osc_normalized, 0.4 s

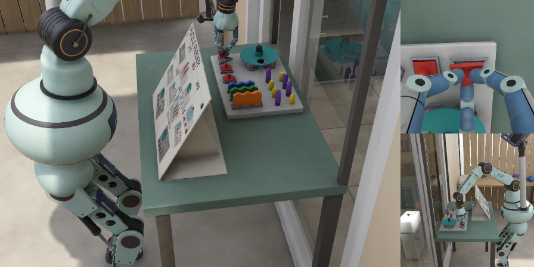R 467 289 73, -10 0 -99, 53 85 -6, 8, tips 0 -13 146, 10 6 146, -10 6 146. Base. Camera 219 -1295 978, 7 77 -63, 99 -12 -3

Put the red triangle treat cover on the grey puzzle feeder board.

[-0.003, 0.018, -0.024, 0.001, -0.003, -0.006, 1.00, 0.000, 0.000, 0.000, -0.004, 0.007, 0.001, -0.005, -0.007, -0.001, 0.000, 0.000, 0.000]
